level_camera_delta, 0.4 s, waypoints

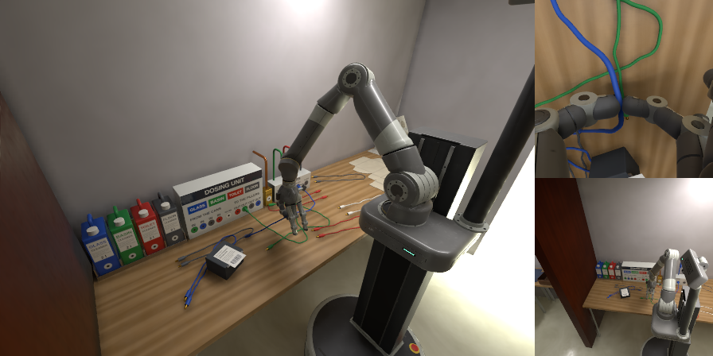R 86 717 904, -1 100 -7, 51 -5 -86, 0, tips 0 -16 157, 30 97 175, 0 7 160, -30 99 175. Base. Camera 841, -1 48 88, 100 1 0

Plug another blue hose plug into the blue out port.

R532551532498493499500t500512493i500497501m500479486r500495502 B500500500
